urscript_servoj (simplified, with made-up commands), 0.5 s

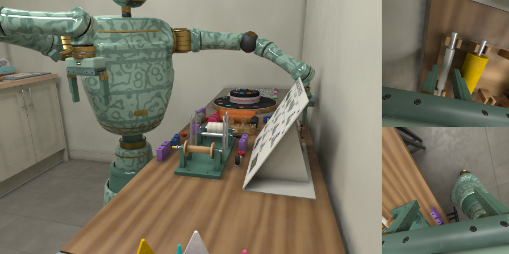R joints 121 56 -106 123 -110 104 -91, 404 -239 250, 0 0 -100, -84 -54 0, 110. L joints 98 68 -121 61 127 -75 145, 458 599 54, 0 0 -100, -71 -70 0, 28. Torso joints 321. Base. Camera 1290 -389 424, -84 46 -30, 49 87 -3
right: servoj([2.1189, 0.9808, -1.8586, 2.1407, -1.9192, 1.8130, -1.5937])
right: rq_move(0)
left: servoj([1.7061, 1.1907, -2.1131, 1.0719, 2.2101, -1.3018, 2.5260])
left: rq_move(189)
set_torso([0.321])
set_base([0.000, 0.000, 0.0000])

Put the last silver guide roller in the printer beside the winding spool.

left: servoj([1.6644, 1.1756, -2.1074, 1.0495, 2.2124, -1.2620, 2.5003])
set_base([0.000, 0.000, -0.0004])
